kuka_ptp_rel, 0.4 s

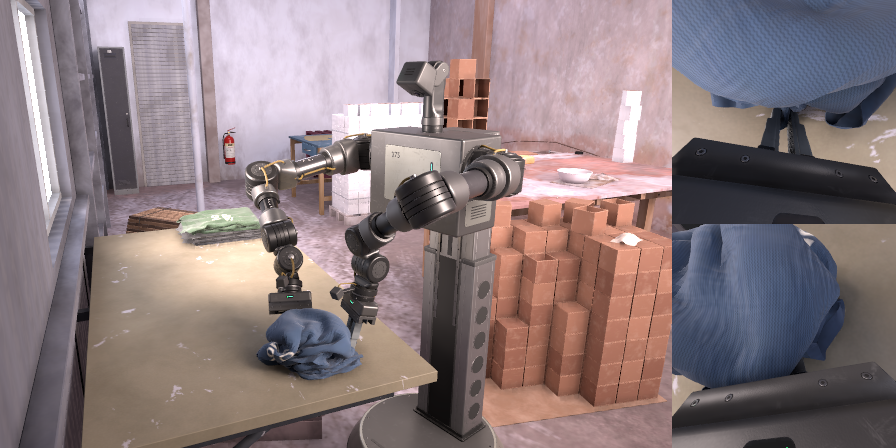R joints 82 14 -116 90 -24 -16 -81, 575 23 819, 32 52 -79, 85 -53 0, 8. L joints 93 15 -125 115 -54 -26 -11, 463 118 814, 25 -7 -97, -28 -96 0, 11. Torso joints 735. Base. Camera 1244 1032 1467, -60 -75 -27, -78 63 0

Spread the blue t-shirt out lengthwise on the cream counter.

R: PTP_REL {A1 -0.10, A2 -0.08, A3 0.01, A4 -0.25, A5 0.02, A6 0.16, A7 -0.04}
R: GRIP(6.8)
L: PTP_REL {A1 -0.01, A2 -0.08, A3 0.05, A4 -0.08, A5 -0.01, A6 0.13, A7 -0.03}
L: GRIP(7.4)
